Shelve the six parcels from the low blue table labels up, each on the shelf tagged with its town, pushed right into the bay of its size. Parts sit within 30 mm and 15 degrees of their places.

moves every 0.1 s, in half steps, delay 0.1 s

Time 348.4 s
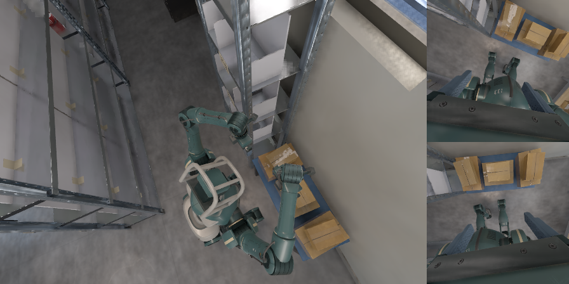C566 R536733286500600501551500414110e520709220 L494726334499600500552500414110e435707364

hold
B498497496
B491491487
B483483476
B477476468
B474473464
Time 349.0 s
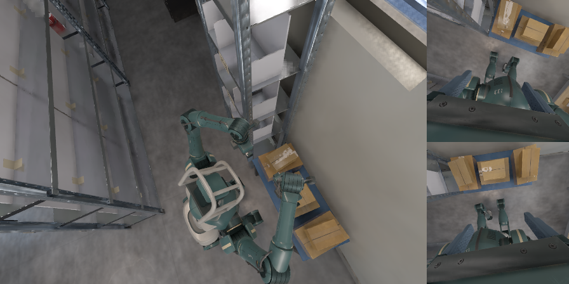C566 R534733275500600500546500411110e517709212 L495726325499600500547500412110e437707360

B475474465
B480479471
B487487482
hold
hold
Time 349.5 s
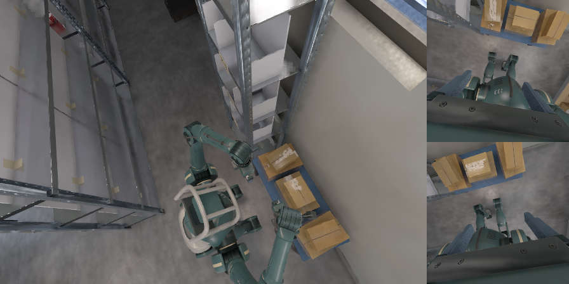C566 R530733251501600501537501407110e505709189 L495726304499600500538500408110e442706344

hold
hold
hold
hold
hold
R500506500e500506500 L500506500e500506500
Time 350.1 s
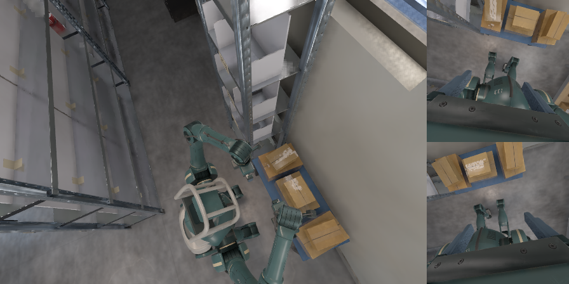C566 R530733252501600501537500407110e505709189 L495726305499600500538500408110e442707344

R500520500e500520500 L500520500e500520500
R500532500e500532500 L500532500e500532500
R500532500e500534500 L500532500e500534500
R500522500e500524500 L500522500e500524500
R500508500 L500508500
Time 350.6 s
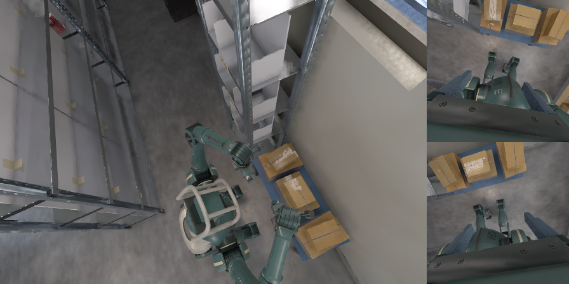C566 R530739252500600501537500407110e505714189 L495732305499600500538500408110e442712344

hold
hold
hold
R505510511504508505500e518508501 L510514502501504497500e509508514
R511522524510516511495e538518500 L522528505501512493500e521518530
R520540544517530523500e556530503 L544552510502520486500e533530548
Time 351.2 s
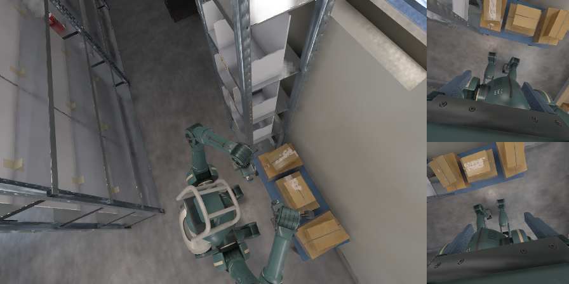C566 R530740253500600502535502406110e506716189 L496734305500600500537500407110e442714345

R525552559521542532496e557532504 L560570514503528479500e531536554
R531556572524552537500 L567580515504532476500e523534549
R533552577526556541496 L567580515506534475500e517532543
R534546579525558544500 L566580514506536475500e516532539
R536540578521560545497 L565578512507536477500
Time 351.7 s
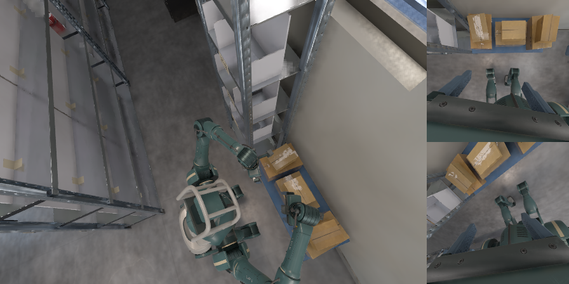C566 R537753269476594526493525403098e520724191 L511752309519598501512499401110e449722358

R533532577519560546500 L560574512507534477500
R535528576517558547496 L555570510508534479500
R536526574516558548500e529524515 L553568509508536479500
R537522571514556549497e525522515 L549566506508534479500
R536520569513556551500e524524513 L544566504506534480500
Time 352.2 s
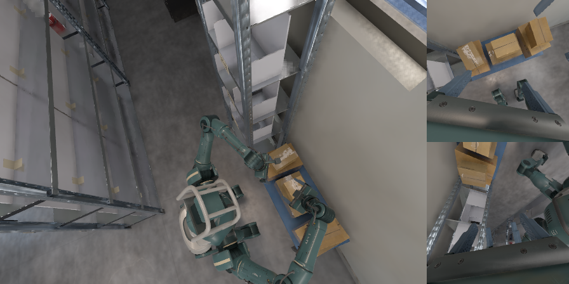C566 R547762290462572558433522429091e530731195 L527772312539592498479507402110e454732367

R538518564511554552497e524524513 L541564503506534480500e508536527
R537518560510552555500e521522512 L538562502506534480500e507534525
R535518557508552556497 L535560499507534477500
R536520554506550557500 L531562496507534477500
R536520549507548558496 L527560496506534480500
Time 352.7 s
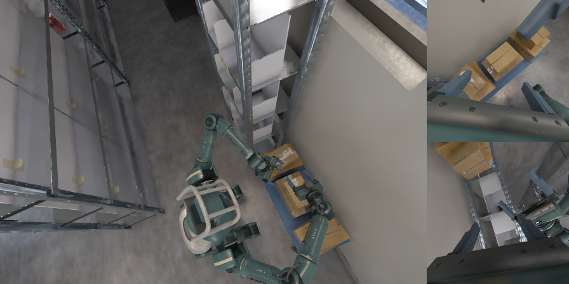C566 R556767307467547582405484471082e536737199 L538789312554583489452520415110e457742374

R534522546505548559500 L524558495506532480500
R534526540504546560497 L522556494505530478500
R534530535504546560500 L516556492505530478500e502538519
R533532533504546562497 L515556491505530478500e504534514
R533534529504544562500 L513554490505528478500e507542515
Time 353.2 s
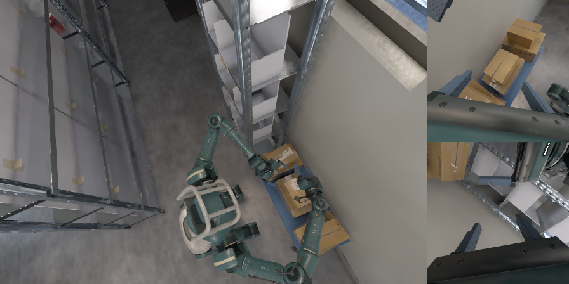C566 R566774319486529595425435509075e541744202 L544805310564572475434535434110e459754380

R534540526504542562497 L508552490505526478500
R534544522503544563500 L506552489505524478500
R533546518503544563496 L505550487506522475500
R533548514503544563500 L504548485506520475500
R535552510504544562497 L504548485506520475500
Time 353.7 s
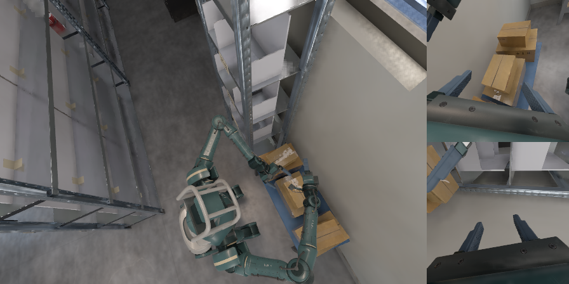C566 R575785325510525596482405526065e545752205 L546820307571559462430553453110e461767384

R534554506504544562500 L502546486506518475500
R536558501503544563497 L500544487505514473500
R534558497504544560500 L500544485507512472500
R533560496504546560500 L500544485508510474500
R534562489504548560500 L500544485510508473500
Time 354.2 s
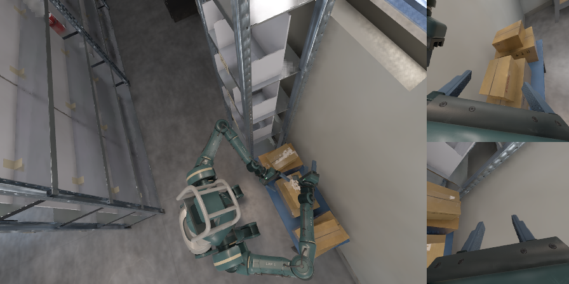C566 R584800327532534588547413516059e550767207 L546832303576544453438571467110e460788386

R530560488504548560497 L498542486509506472500
R528562485505548557500 L498542486510502473500
R526562484505548557500 L497540484512500473500
R522562481505548557500 L497540484512500473500e483576477
R518560481505550557500 L498540486512498473500e481572473
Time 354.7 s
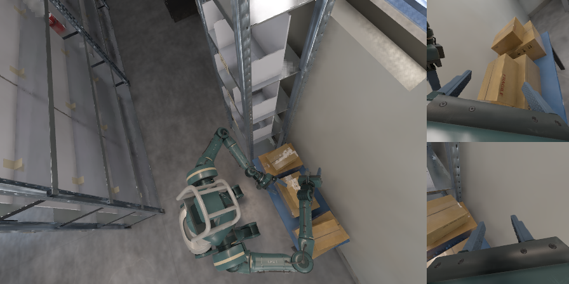C566 R593816323544553572586452482056e552780211 L546844298584529453457587477110e456810383

R513558481503550558500 L497540488514494474500
R509556481503550558500 L496540486516492473500
R502554479502550556500 L493540485518492472500
R496552482502550556500 L492540488518490472500
R491548485501546555500e497514526 L492536488517490475500
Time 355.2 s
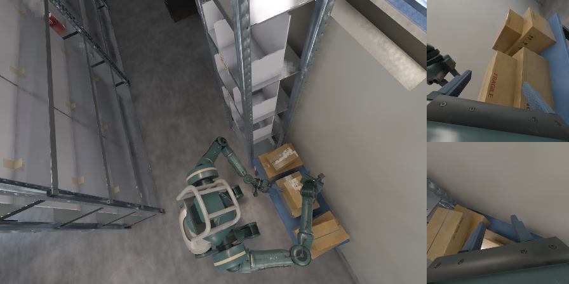C566 R596832317540574554580501440056e552786217 L545855295591513460481597488110e451829375

R487542486500540548500e498508523 L493532490516490477500
R489528490499530536500e498508519 L494524492512492483500
R493518494499520522500 L495516494507494490500
R495508498501508511500 L498506496
L500504500502500499500
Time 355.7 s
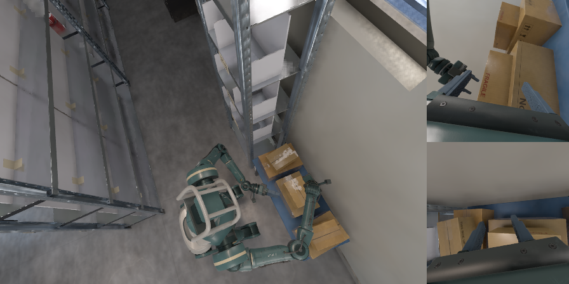C566 R593842314525586544550527418056e551790222 L543862292595500469499600499110e448839367

L501500502
hold
hold
hold
R503514501 L506502499
R503534501 L513502499
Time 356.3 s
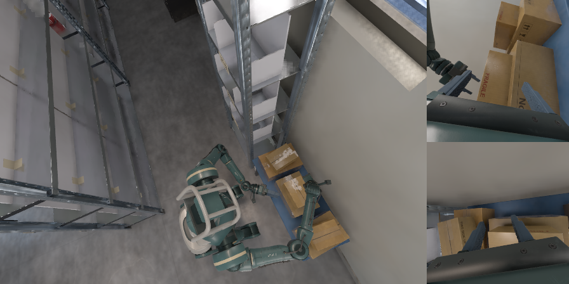C566 R593842314524587544549528418056e551790222 L543862292595500469500600500110e448839367

R501556502 L520502500500498500500
R498568501 L524504500
R488556497 L522504499
R475536494499496498500 L514502498
R466516494501488497500
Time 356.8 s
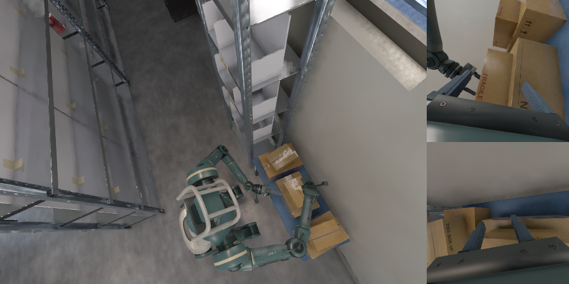C566 R592855314523587544550528418056e550797223 L548863292595500470500600500110e451840365

R464504494500482500500e503496479
R463504495499480503500
R463500497498478501500 L500500500500500500496
R463500495500478500500
R464500493500478500500 L500500500499500498496
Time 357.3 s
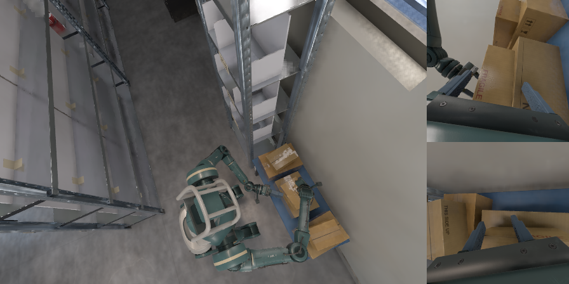C566 R583857313517587547561528426056e551797218 L549863292595500470500600500109e452840365

R467500491500478500500
R465500492498478501500 L501500502
R466502489498478501500
R469502490500480500500
R473500490500482500500
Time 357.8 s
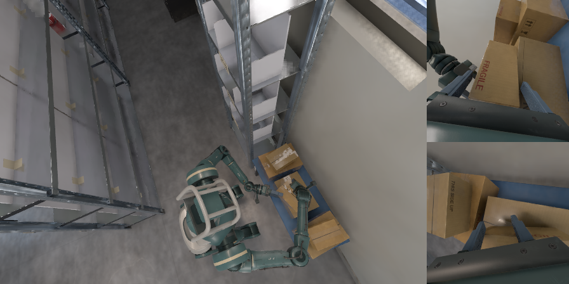C566 R574857311507587549575528440056e551798213 L549863292595499469500600499105e452840365

R477500489500484500500
R480500490500486500500
R481502491500486500500e502496495
R486500493499490498500 L503500501502500499500
R491498495500494500500 L502500499502500499460
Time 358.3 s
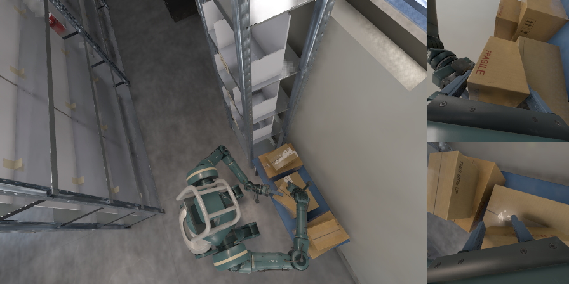C566 R568857309500587550583528451056e551799210 L549863292595500469500600499105e452840365

R497486499500496500500 L503500501500500500460
R503470501 L500498500500500500460
R506448504 L500496500500500500460
R508440503 L500504500500500500460
R508446503 L500500500501500497490
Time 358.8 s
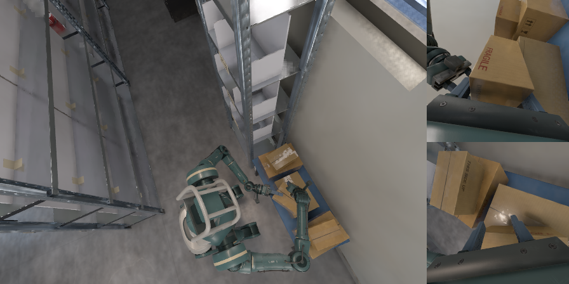C566 R567851308499587550584528454056e552796209 L549863292595500469500600500083e452840365

R505460502 L500502500500500500490
R503478503 L500502500500500500490
R501492502 L500500500
R497490499 L499496498
R494476496 L500490500
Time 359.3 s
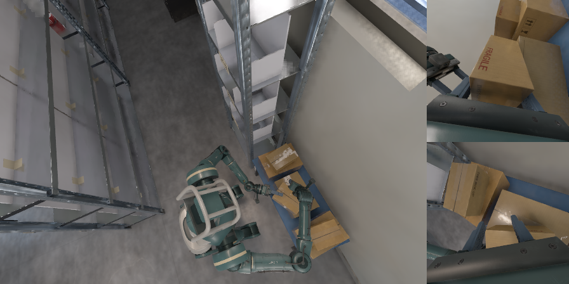C566 R568841309499587550584528454056e552792209 L549863292595499469501600500083e451840365

R489456494e502470490 L500476500
R483438492 L502464499
R484424490 L504456500494500501500e510484511
R490418487 L508452503485498505500e510482513
R503408483 L519444509469498514500
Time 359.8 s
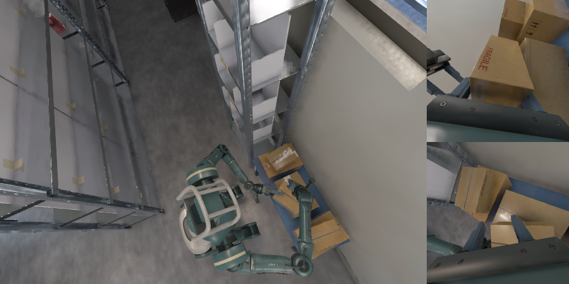C566 R565828307499587550584528454056e552784207 L549857292595500469499600498083e452838367

R517402479498502501500 L530436513451498523500
R528402476496506502500 L538430515435496530500
R532410474495512503500 L538432515425494537500
R528430476491526504500 L533440514420490541500e532468512
R521450479485542507500 L525450511418488542500
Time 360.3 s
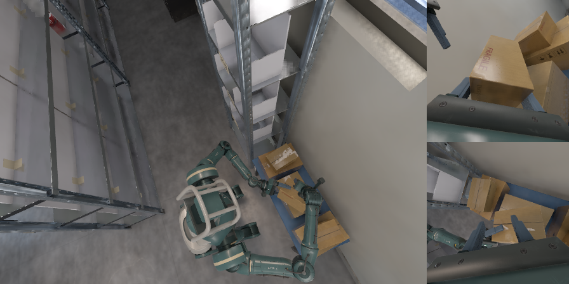C566 R570803301501588548582527449056e552773205 L557841296595510471477585452083e458831370

R515466480479552507500e489448518 L519464507417486540500
R509474482477556508500e487446528 L516478506416484537500
R506480484479552507500 L513490505414482533500
R505486487485542505500 L514496507412480530500
R503492492490526502500 L513498505411480526500
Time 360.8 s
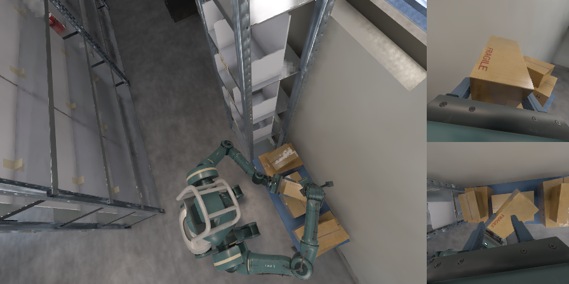C566 R573793296512595530549520415056e549761210 L562832298593523471467514407083e462831369

R501496497496512502500 L513500505411482521500
L513500505409484518500
L512498503408486516500
R500500500 L510498502407488514500e473548446
L510498502408490510500e472546440
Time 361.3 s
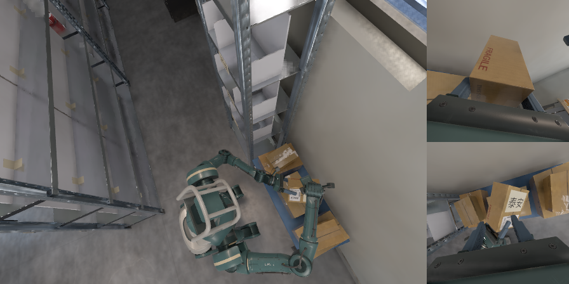C566 R574792295514596524537518409056e548759212 L566832299593517468488433427083e456845357

L508498503413492507500e473544433
L505498502422492507500
L505498502442494507500
L503498501464496503500
L503498501483498501500
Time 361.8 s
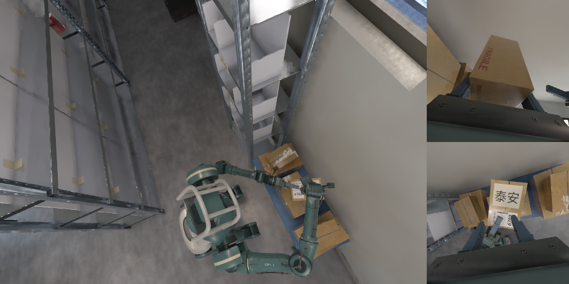C566 R574792295514596524537518409056e548759212 L568832300595502469499400492083e449855341

hold
L500498500
hold
L499498503
L495490513498500501500
L491476528497498503500
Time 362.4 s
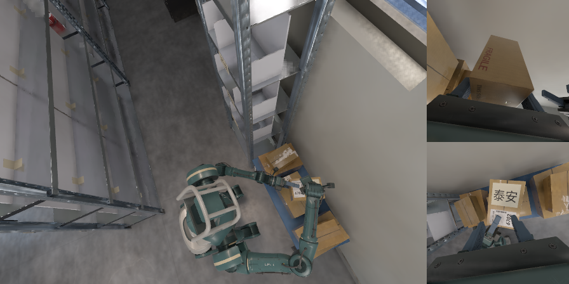C566 R574792295514596524537518409056e548759212 L568832300595501470500400500083e449856339

L483458554497496508500
L475444575497494512500
L466432588497492512500e493466571
L460426594497492512500e490458579
L451424593497494512500
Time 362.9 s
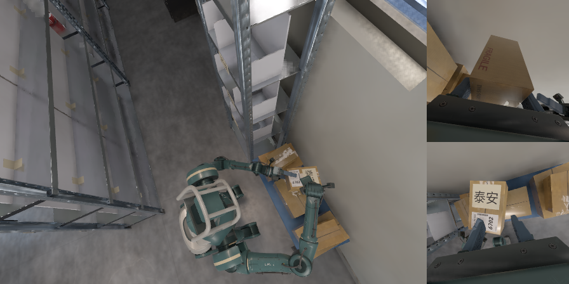C566 R574792295514596524537518409056e548759212 L563820316596509474510401503083e448851351

L441424587497496512500
L430424578498498510500
L423426571499502507500
L412430563500504504500
L404432555502506504500
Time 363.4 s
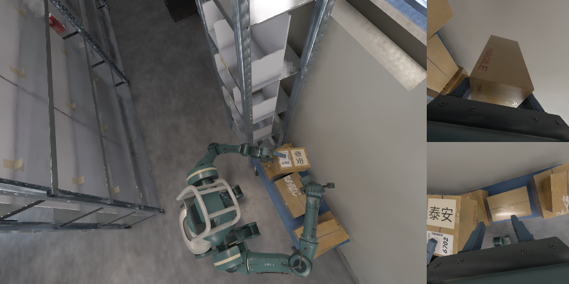C566 R574792295514596524537518409056e548759212 L546801338595520476522402505083e438836372

L398436543503508501500
L392440534502508499500e411470508
L387444528502510495500e431508479
L384448525501510493500e457532465
L382452521501510493500e476542463
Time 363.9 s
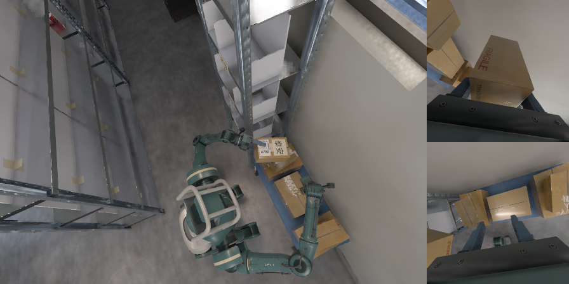C566 R574792295514596524537518409056e548759212 L518784349592522469523403501083e416825379

L379456520503510492500e491542467
L377460520502510490500
L378464521501508488500
L377468528502504486500
L378472537501500484500
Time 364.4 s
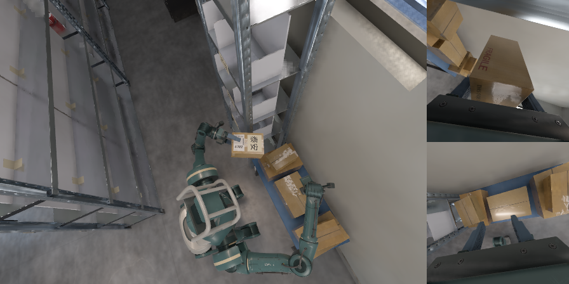C566 R574792295514596524537518409056e548759212 L485772355591517461517401497083e412835371

L386480555500492485500
L399488573498484486500
L420500594498472486500e486508484
L440508614497462488500e469508477
L462516623496458491500e475510479
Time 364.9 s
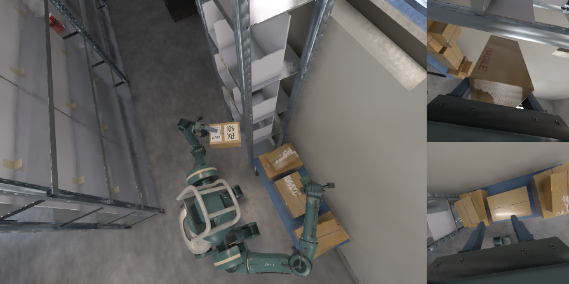C566 R574792295514596524537518409056e548759212 L457768370596506472505400496083e412837368

L478520618494458492500
L487518592495468494500
L493512561497478497500
L497506532
L499502512499496498500
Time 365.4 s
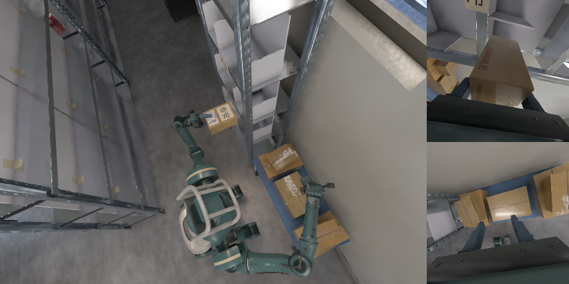C566 R574792295514596524537518409056e548759212 L450773396600501503501400500083e408839364

L500500504
hold
hold
hold
L511500504
L525500511
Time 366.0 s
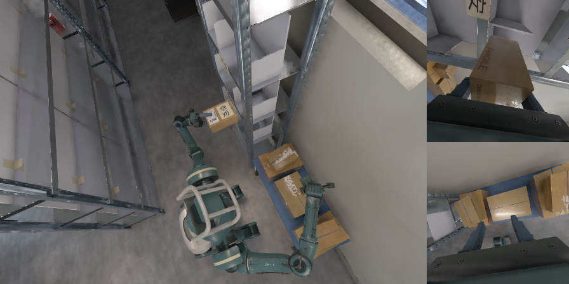C566 R574792295514596524537518409056e548759212 L450773397600501504501400500083e408840364

L543500517
L557500524500502500500
L565500527
L568502528499502498500
L569502530
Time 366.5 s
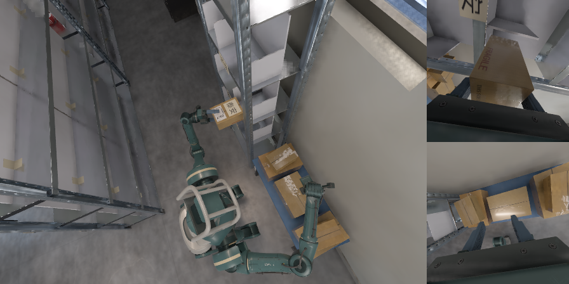C566 R574792295514596524537518409056e548759212 L463773402600501503501400500083e411839366

L569502530
L565502527502502499500
L558504526
L544508519
L530510513
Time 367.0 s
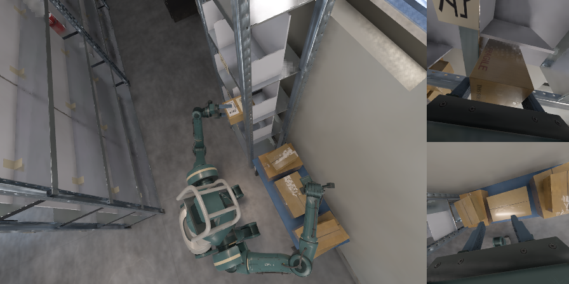C566 R574792295514596524537518409056e548759212 L481775410600501501501400500083e414837369

L516508506499500498500
L505508502500500500527
L502504499500500500500
L500502500
hold
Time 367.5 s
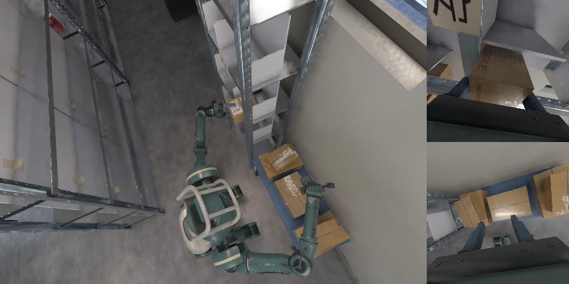C566 R574792295514596524537518409056e548759212 L485777412600501502501400500092e416837369

hold
hold
L497500499
L485500500
L469500499
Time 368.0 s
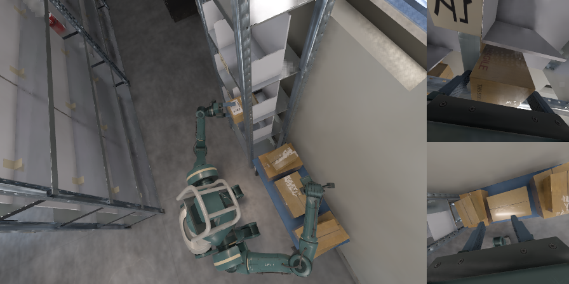C566 R574792295514596524537518409056e548759212 L484777412600501501501400500110e416837369

L446498498
L436494494500498500500
L453476484500490500500
L482458471500484500500
L505444463500478500500
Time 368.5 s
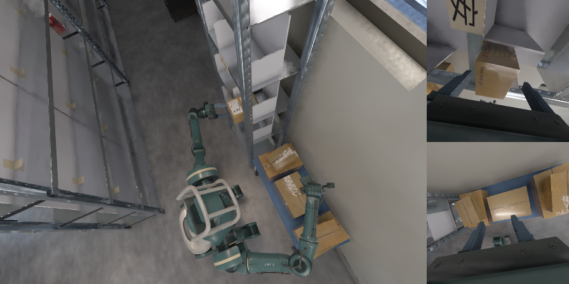C566 R574792295514596524537518409056e548759212 L472774409600501507501400500110e413838368

L521444464500478500500
L535458481500484500500
L546478503500492500500
L553492515
L556496520
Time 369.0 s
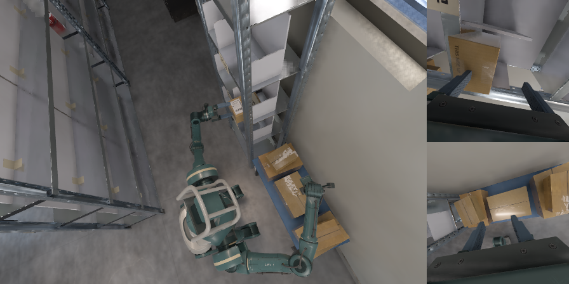C566 R574792295514596524537518409056e548759212 L480763405598501520501400500110e411833371

L549500521
L539500517
L527500512
L519500507
L509500505
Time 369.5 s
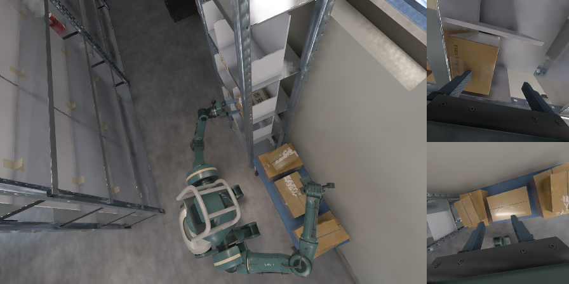C566 R574792295514596524537518409056e548759212 L491763409598501520501400500110e412829375

hold
hold
hold
L484500494
R503504501 L466498483
R506506504500498500500 L448492464502504499500
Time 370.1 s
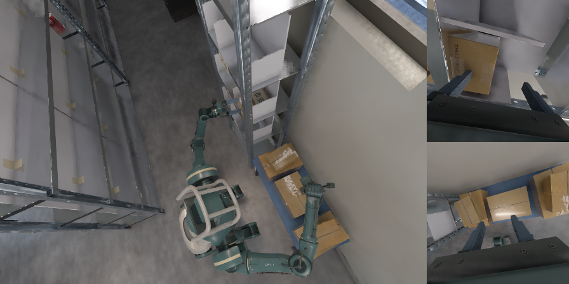C566 R574792295514596524537518409056e548759212 L491763409598501520501400500110e412829375

R510510507 L437482445504508498500
R510512507502498499500 L443464420505516497500
R510514507 L458446400509524496500
R512516508502498499500 L474432386511532495500
R513518509502496499500 L483428382511534495500
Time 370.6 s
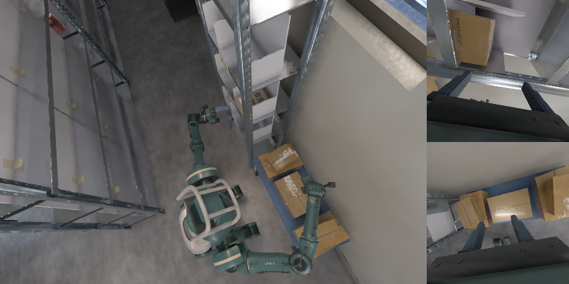C566 R576795296514596525539518410056e548760213 L477755392600498509498400496110e412830374

R516522510502496499500 L487428376511536495500
R519524513504496498500 L488430373508538494500
R523528516504496498500 L497436374502542495500
R525534517504496498500 L508442375497544495500
R529540520505494497500 L533456386489544494500
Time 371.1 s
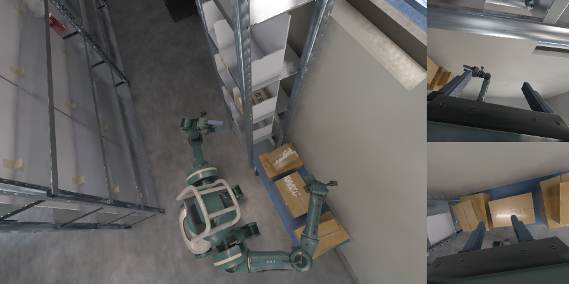C566 R581801299514595528542520411056e549765216 L474737359597493476491401491110e412814383

R532544521505492497500 L555472400479542497500e489458510
R534544522505494497500 L583498426471534498500e486474502
R532542521505494497500 L602522453465528501500
R525540517505494496500 L610544476464520503500
R522534514505496496500 L612558490468512506500
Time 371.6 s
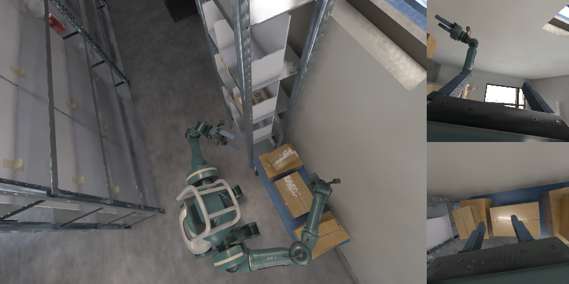C566 R589812305513594533548523415056e550772220 L491733336584483448489402515110e409804386

R518526511505496497500 L598564497474504505500
R514522511 L584564501478500504500
R512520508503498497500 L575564501482498504500
R510518507e499504503 L566564500486496504500
R511518506502498499500e498504505 L559564499489496505500
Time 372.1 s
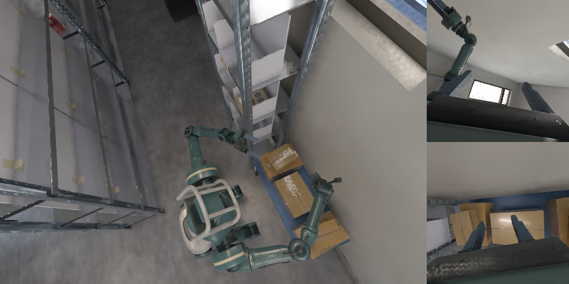C566 R594820308515592537551525418056e551777223 L515749334582474448494408538110e410800387

R510516507502498499500 L556566496489496505500
R510518507502498499500 L555574490492494506500
R510518507504498498500 L555582486494494505500e536504507
R510520508504496498500 L553594482496492506500e546520503
R512522508503496497500 L554610473499490507500
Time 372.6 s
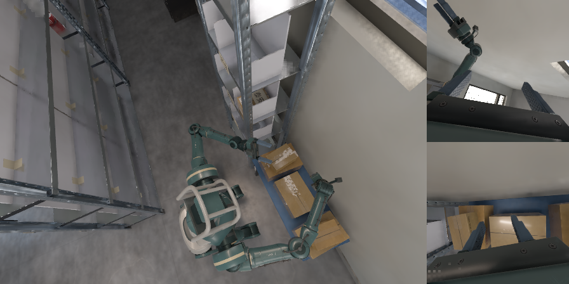C566 R597824310515591539553526419056e551779225 L530767332585472454496411546110e418800389

R512522508 L548618465503488507500
R512522508503498497500 L539622456505488506500
R510522508504498498500 L530622451510488507500
R510520507504498498500 L522622448512486508500
R510518507503498497500 L514620445516486506500
